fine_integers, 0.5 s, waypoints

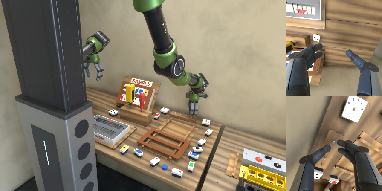R 613 -295 57, -3 -2 -100, -84 -55 4, 16, tips 0 -18 146, 12 16 147, -12 16 147. L 374 268 251, 0 0 -100, 0 100 0, 60, tips 0 39 146, 12 -38 147, -12 -38 147. Base. Camera -527 -574 676, 80 44 -41, 49 -87 3
61314,-29458,5699,27358,-14814,-291,1644,0,-1767,14617,1152,1584,14670,-1151,1592,14700,37407,26792,25081,42,-31405,-48,5953,0,3892,14570,1152,-3770,14682,-1151,-3771,14682,0,0,0

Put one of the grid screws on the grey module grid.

61330,-29303,3702,27361,-14807,-284,1591,0,-1760,14620,1152,1595,14601,-1151,1582,14705,37400,26794,25085,42,-31401,-43,6013,0,3894,14608,1152,-3806,14685,-1152,-3807,14685,21,-1,-2
